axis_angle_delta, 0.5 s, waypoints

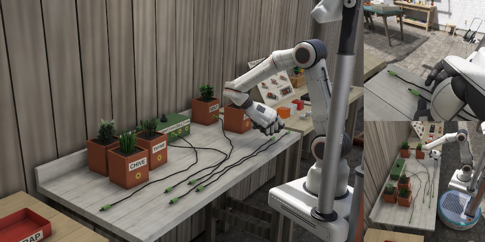R 491 -96 902, 24 -40 -88, -87 -49 -1, 22, tips 23 36 154, 24 98 156, 9 62 105, -14 57 94, -30 56 85. Base. Camera -813 1206 1573, 80 -50 -33, -53 -85 0

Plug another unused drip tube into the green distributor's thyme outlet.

position: -1.1 0.2 -1.3; rotation: 0.06 0.16 -0.98 8.7; gripper: 2.2; thumb: 0.0 0.0 0.0; index: 0.0 0.0 0.0; middle: 0.0 0.0 0.0; ring: 0.0 0.0 0.0; little: 0.1 0.0 0.0
base: 0.0 0.0 0.0
